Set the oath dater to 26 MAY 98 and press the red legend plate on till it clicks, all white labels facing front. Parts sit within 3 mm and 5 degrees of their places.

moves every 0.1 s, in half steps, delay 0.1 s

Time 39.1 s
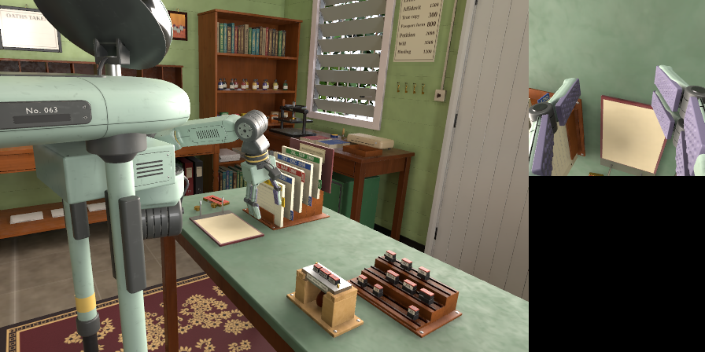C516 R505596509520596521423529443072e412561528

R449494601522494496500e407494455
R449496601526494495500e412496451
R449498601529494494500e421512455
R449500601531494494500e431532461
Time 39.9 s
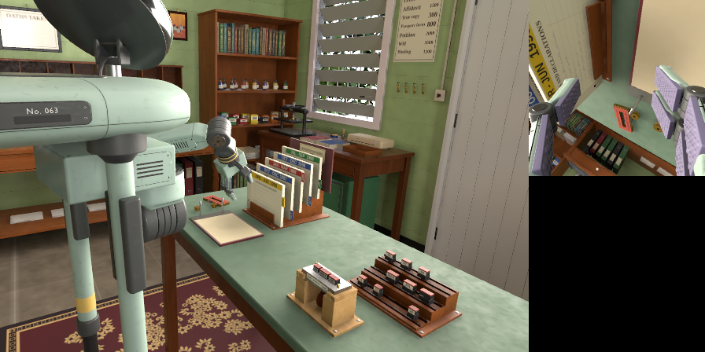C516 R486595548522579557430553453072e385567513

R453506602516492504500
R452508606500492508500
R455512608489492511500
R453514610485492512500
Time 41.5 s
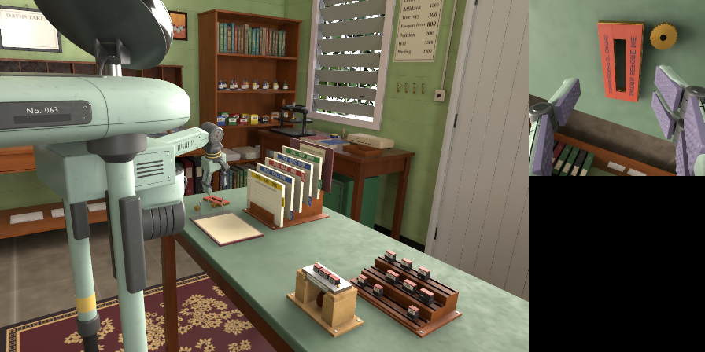C516 R459617613503595532430525433072e399575525

hold
R502502501
hold
hold
R502500499
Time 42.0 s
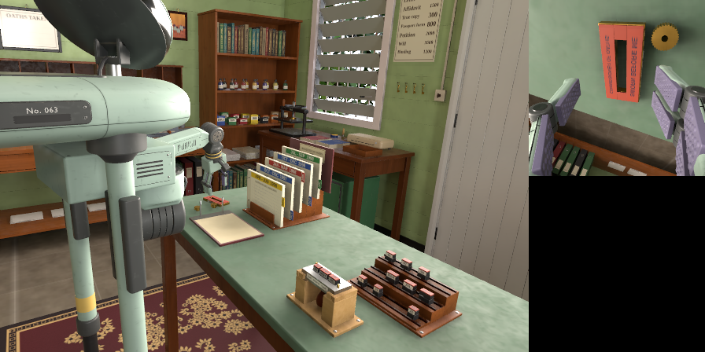C516 R459617613503595533430525433072e399575525

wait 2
R498514509484500502500
R496532518468500503500
R498550521457500503500
R498554517462500504500
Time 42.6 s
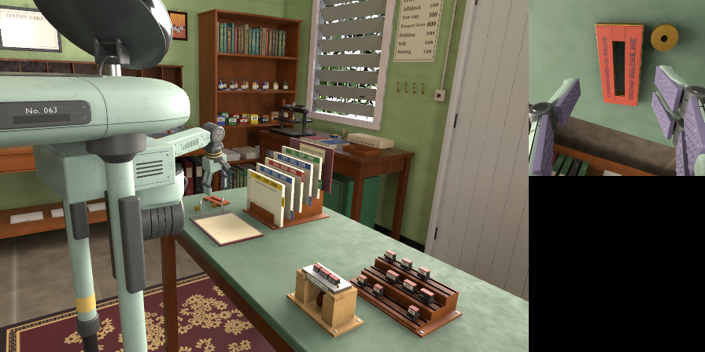C516 R459622615502598518430514431072e411575530

R499546511472500503500
R499534504482498503500
R498518501
hold
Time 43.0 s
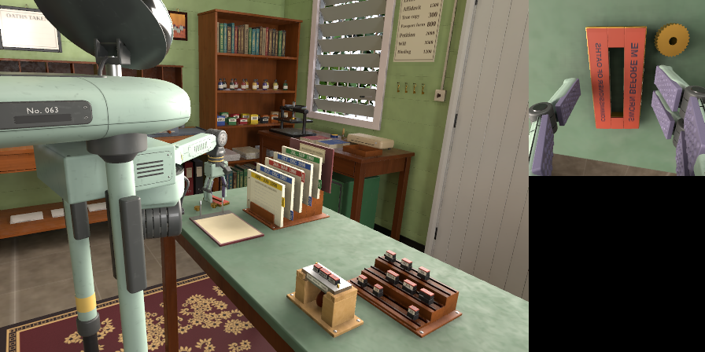C516 R458630617501600500430501429072e422577534

hold
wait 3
R498500501
hold
hold
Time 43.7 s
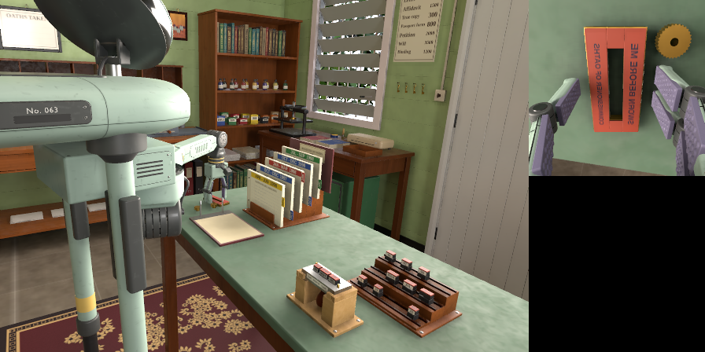C516 R458630617500600500430500429072e422578534

hold
R500500500500500500460
R500500500500500500460
R500500500500500500460
R500500500500500500460
R500500500500500500460
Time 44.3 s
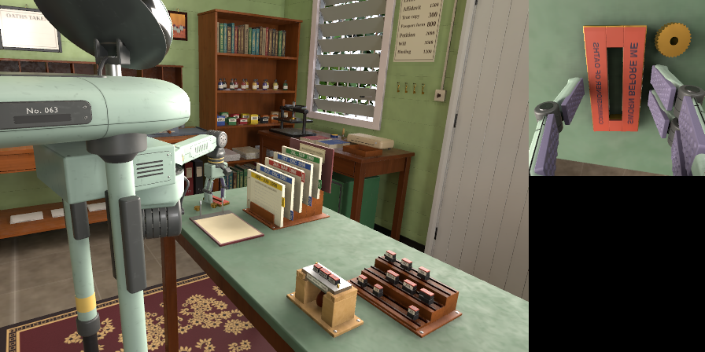C516 R458630617500600500430500429061e422578534

R500500500500500500460
R499500498500500500490
R499500498500500500490
R499486498500500500490
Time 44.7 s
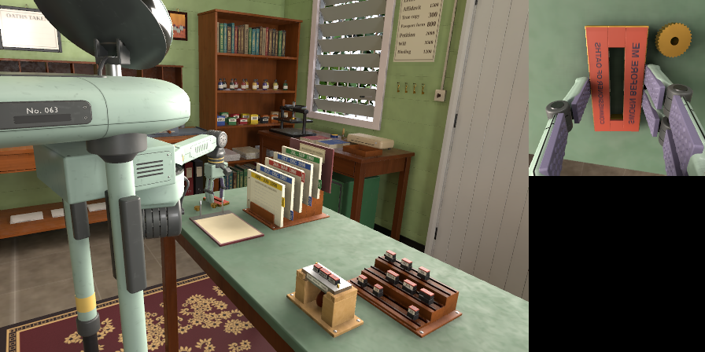C516 R458630617500600500430500429052e422578534

R499462498
R506430492500502500500
R511402478
R519394462500504500500
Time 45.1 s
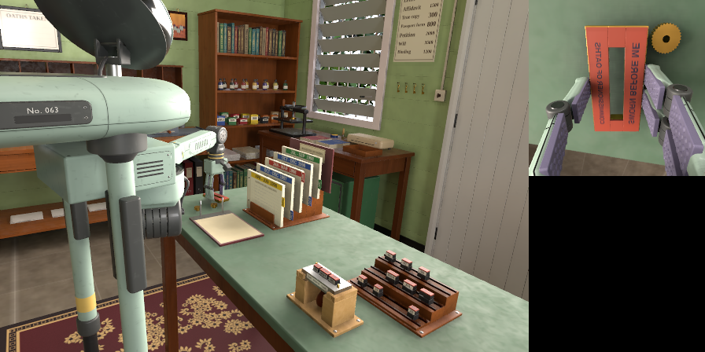C516 R459622616500600500429500429052e422572534

R524398444500504500500
R533412431
R538422419498504501500e465452476
R540434412e465442472
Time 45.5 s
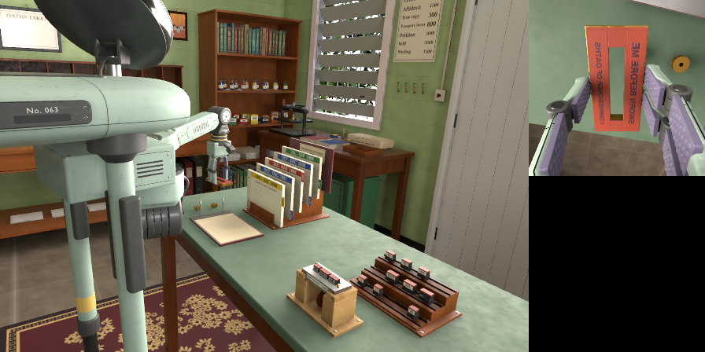C516 R464602604500600501428501431052e415562530

R543442405498504499500e467440470
R544448403498504499500e472452472
R547454400
R549460398498504501500
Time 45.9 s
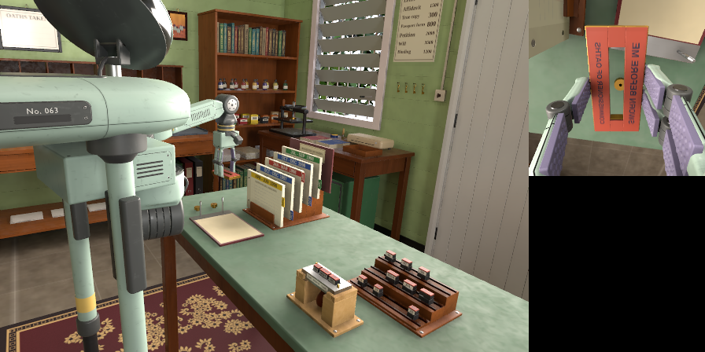C516 R472592587500600501426500433052e410554525

R549466398
R548470396498504499500
R548474396498504499500
R548478396
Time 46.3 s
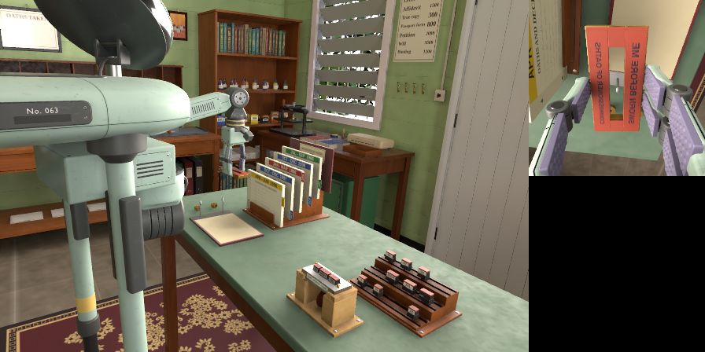C516 R483584564500600500424500435052e407547521

R550480395500502500500
R552482393499504498500e515490502
R552484393498504499500
R550488395498504499500
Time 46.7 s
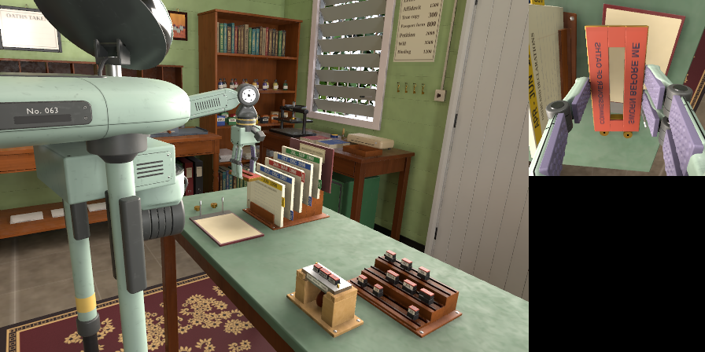C516 R492581545500600501423501436052e408545521

R551490391
R551492391498504501500
R552494393498504501500e549488514
R552498395499504498500e558502522
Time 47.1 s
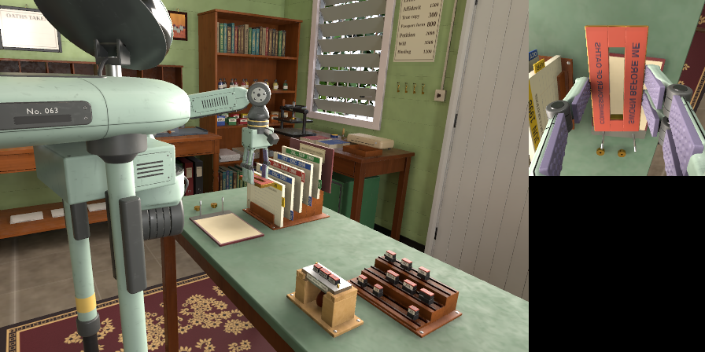C516 R503579521499600500421500438052e417540522

R550500395499504498500e561500519
R552502393498504499500e570492514
R551504391e583500517
R551506391498504499500e593504516
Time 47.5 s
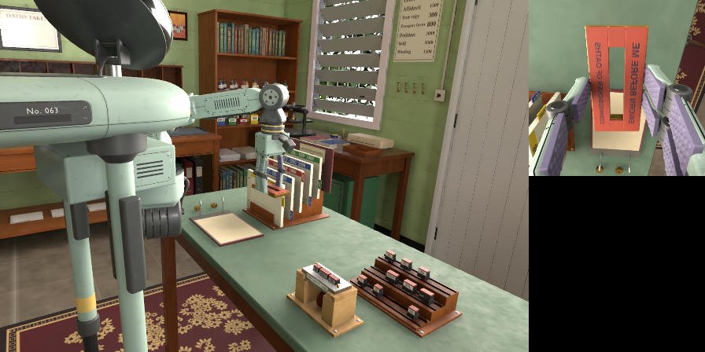C516 R512580502500600501420500440052e427539524

R550510395e601510512
R552510395499504498500e607508506
R552514393499504498500e616514500
R552518393e618512491
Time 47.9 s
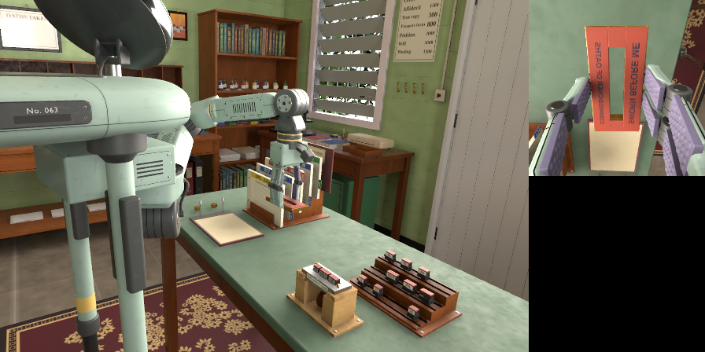C516 R522582481500600500419500442052e447540527

R548522396498504501500e611506480
R548526396e617516474
R547532398499504498500e611516468
R546540403499504498500e600514464
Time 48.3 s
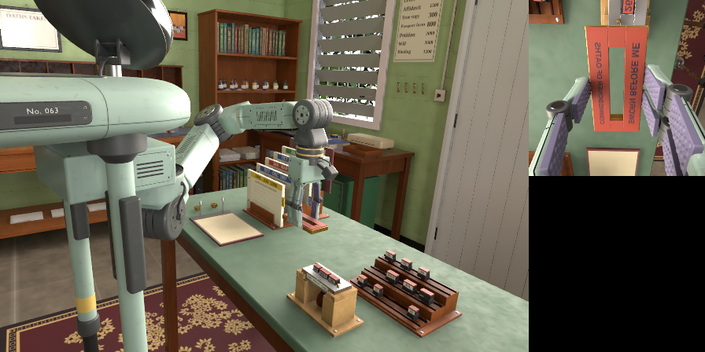C516 R532587459499600501417500444052e471542523

R543552407498504499500e602532462
R536558426498504499500e585544471
R523560454498504499500
R511542480
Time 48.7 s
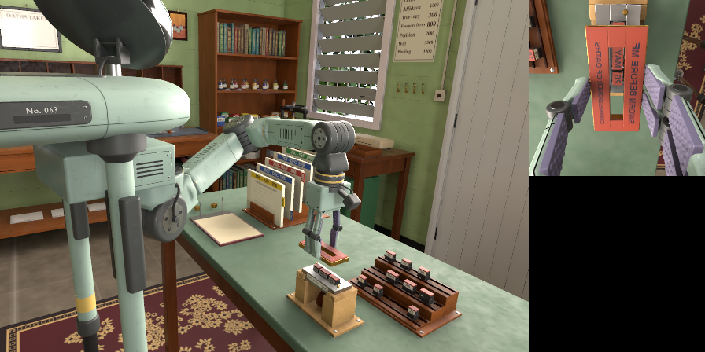C516 R541599439500600500415500447052e494549515

R503522495
hold
hold
R500496500
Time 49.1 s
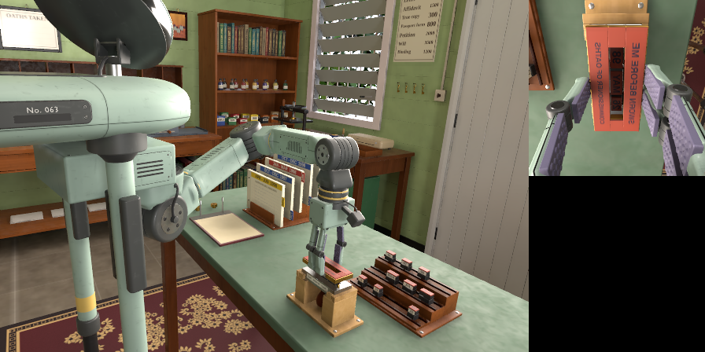C516 R542603438500600500415500447052e494551515

R500500500
R500504500
R499506502
R501506502
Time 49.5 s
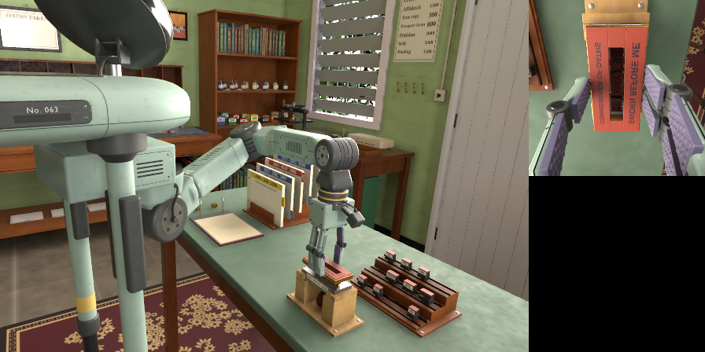C516 R542604438500600500415500447052e494551515

R500506500
R499506498
R499510498
R500498500
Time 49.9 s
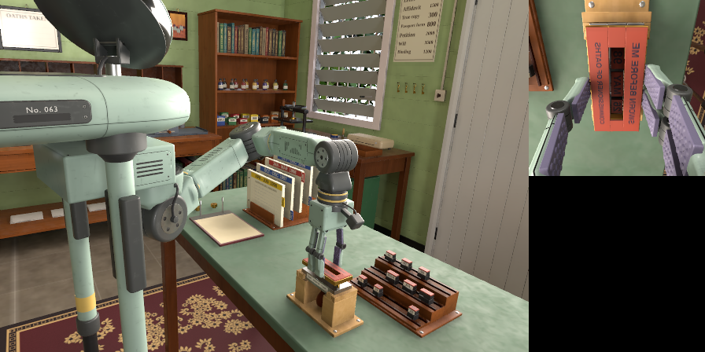C516 R542606438500600499415500447052e494552515

hold
hold
hold
hold
hold
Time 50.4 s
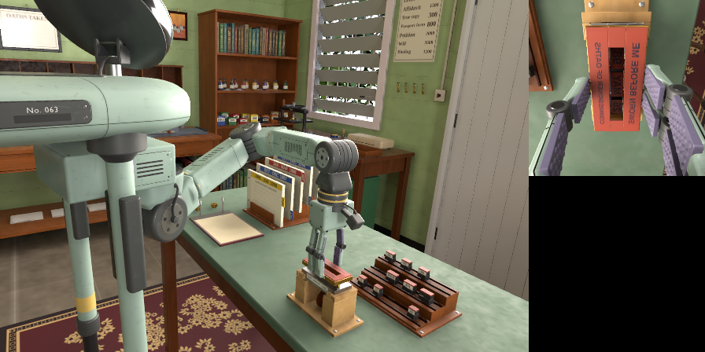C516 R542605438500600500415500447052e494551515

R499496498
R499494496
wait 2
R500502500
R500506500
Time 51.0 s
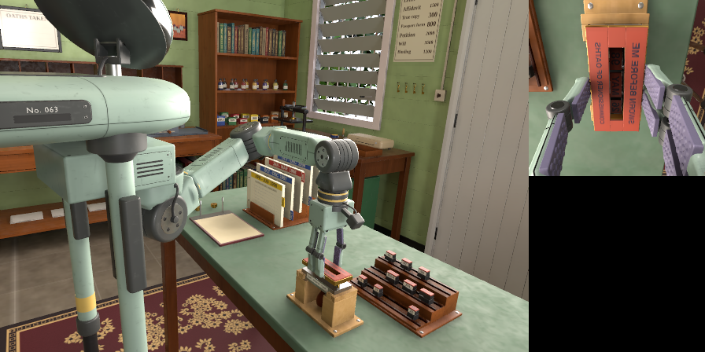C516 R542604438500600500415500447052e495551515

R498510501
R500498500
hold
hold
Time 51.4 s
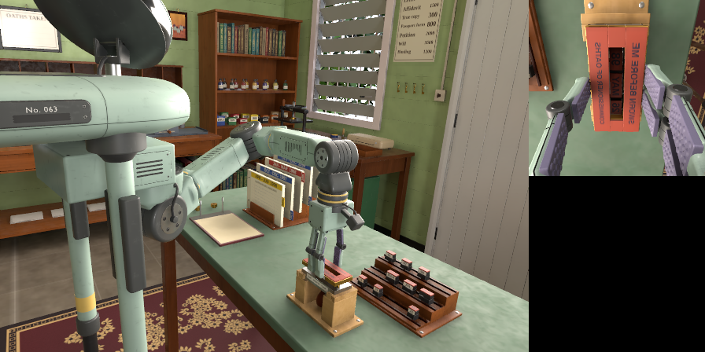C516 R542605438500600500415500447052e495551515

hold
hold
hold
R498496501
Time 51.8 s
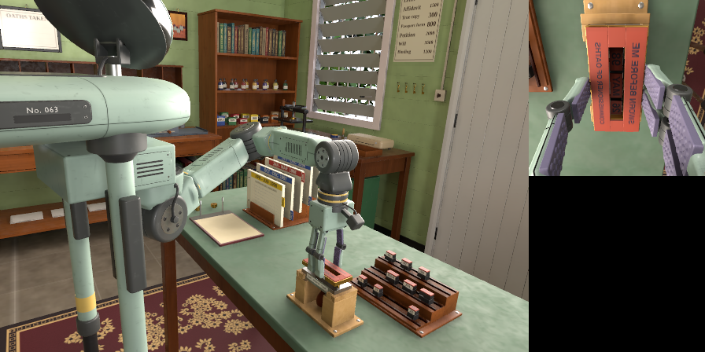C516 R542605438500600500415500447052e495551515

R499494502
hold
R501498502
R500502500
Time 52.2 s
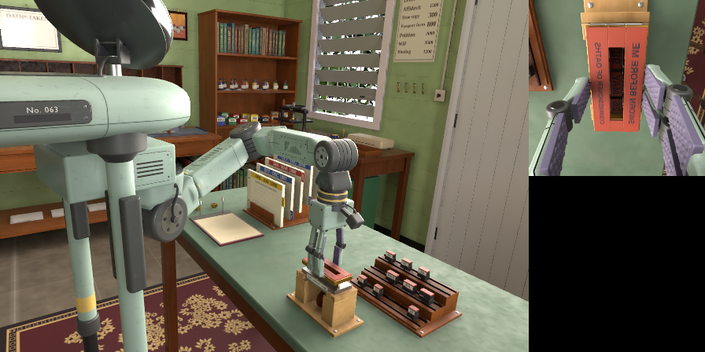C516 R542604438500600500415500447052e494551515

R500506500
R500508500
R500508500
R498508499
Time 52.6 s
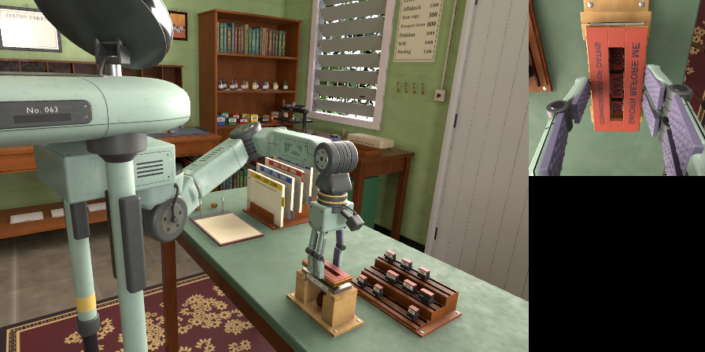C516 R542606438500600500415500447052e494552515

hold
R498500501
hold
hold
R498504501
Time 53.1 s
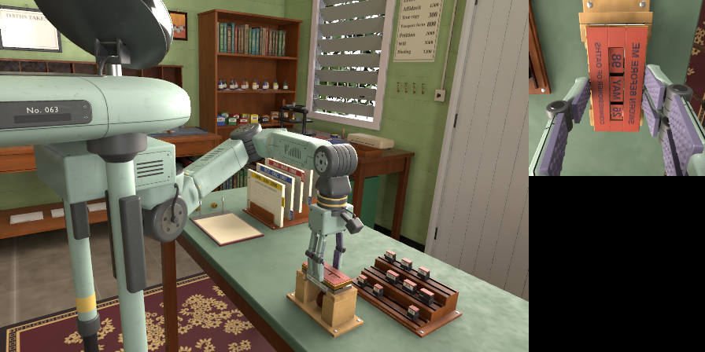C516 R542607438500600499415500447052e494552516

R498510501
R498514501
R498520501
R498526501
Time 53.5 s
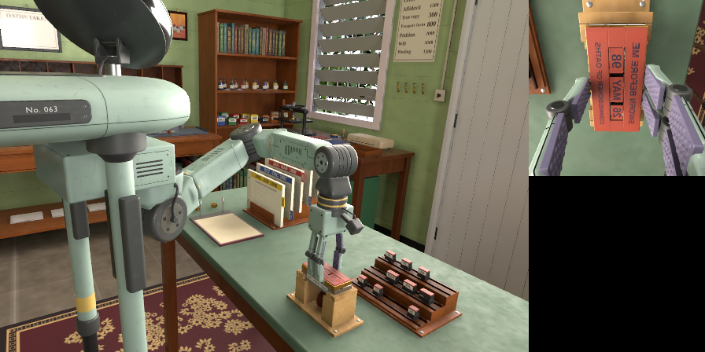C516 R542608438501600500415500447052e495552515

R498526501
R498528501
R498524501
R498516501501502502500
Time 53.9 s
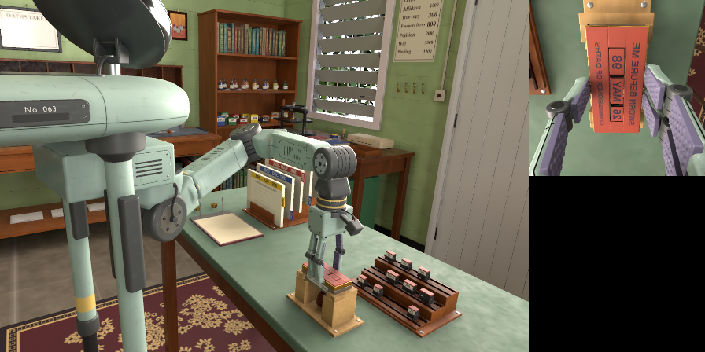C516 R542608438501600500415501447051e495553516

R498506501
R498498501
R498492501
R498490501
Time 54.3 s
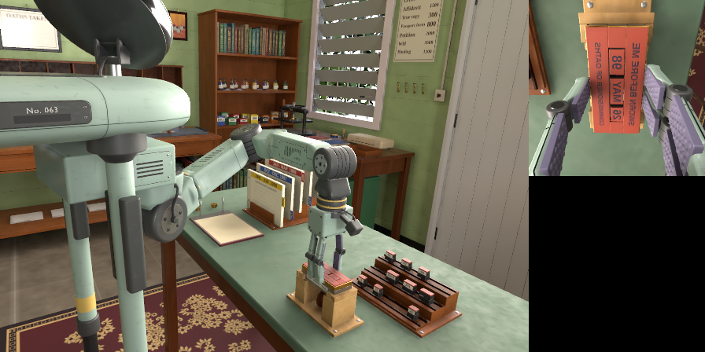C516 R542608438501600500415501447052e494553516

hold
hold
R498494501501502502540
R498494501501502502540
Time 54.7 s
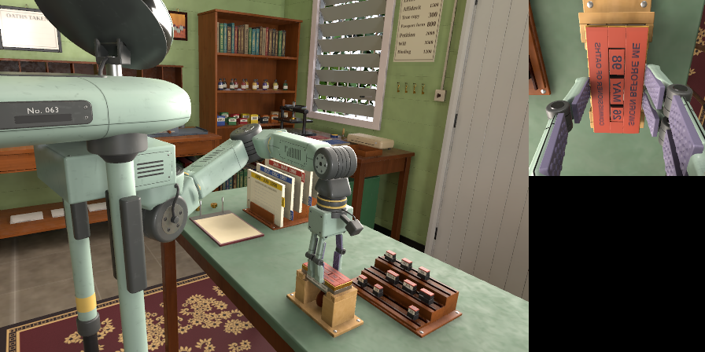C516 R542608438501600500415501447052e494553516

R498496501501502502540
R500496500501500502540
R498480499500500500540
R490454501501500498540
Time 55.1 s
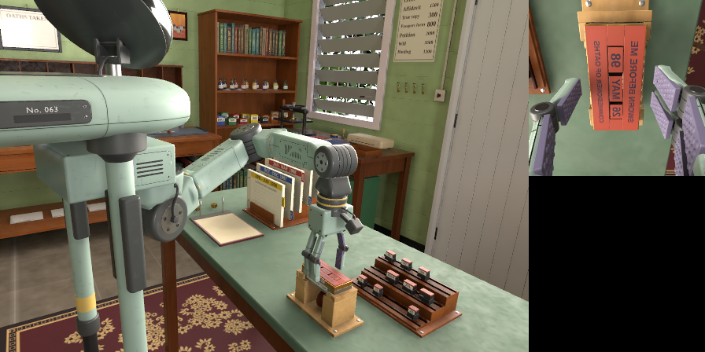C516 R542606438500600500415500448079e494552515

R468432503499500490540
R445422505499500480533
R431420506497500474500
R429424505498500471500
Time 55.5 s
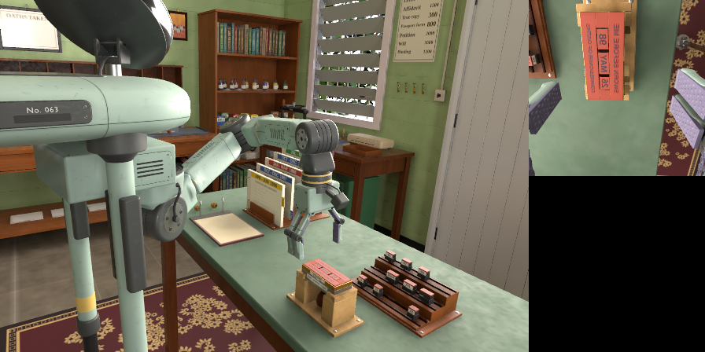C516 R534593439510599499415508448109e488547518

R437438505498500471500
R451458503498500476500
R474480503498500486500
R490492501
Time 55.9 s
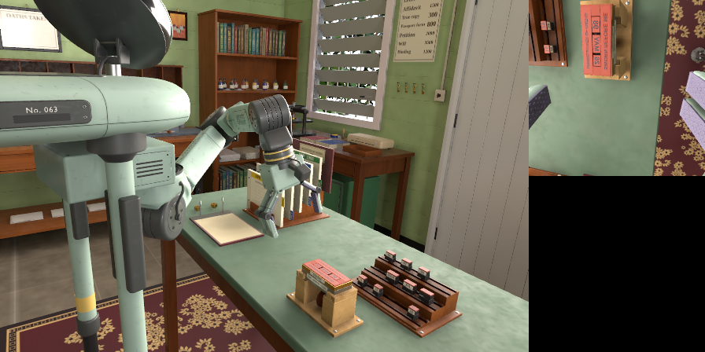C516 R522582440529596498418523447120e473543523

hold
hold
hold
hold
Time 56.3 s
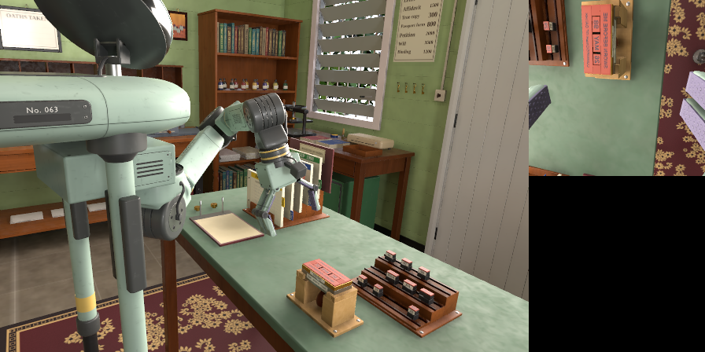C516 R522581440530595498418524447120e472543523

hold
hold
hold
hold
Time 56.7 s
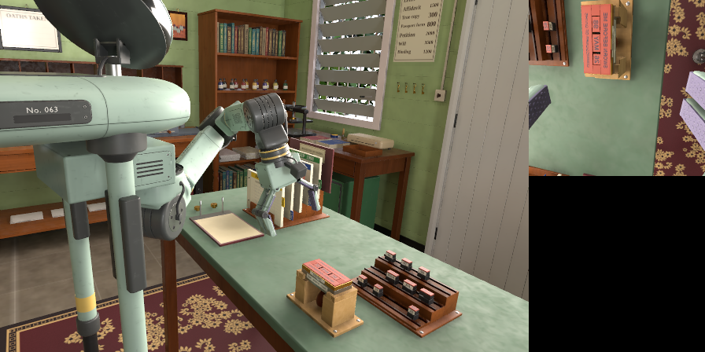C516 R522581440530596498418524447120e472543523

hold
hold
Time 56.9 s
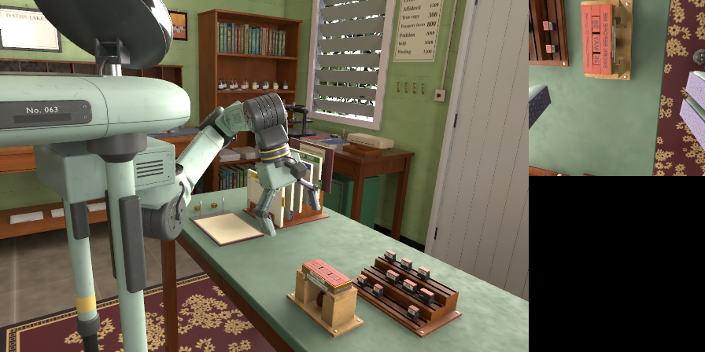C516 R522581440530596498418524447120e472543523

hold
hold
hold
hold
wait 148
done
